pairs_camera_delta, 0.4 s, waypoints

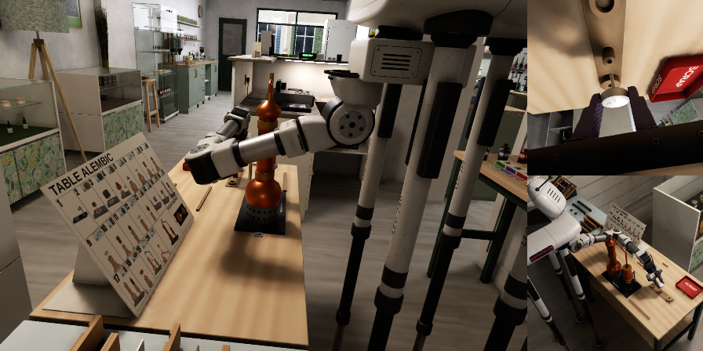R -110 -76 1369, -12 56 82, -99 -2 -13, 35. Base. Camera 511, 6 -93 -35

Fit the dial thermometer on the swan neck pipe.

position x=+19 y=-130 z=-75 rotation rx=-0.1 ry=+0.1 rz=+0.0 grip=-4 | base forward=+0 left=+0 turn_left=+0.0
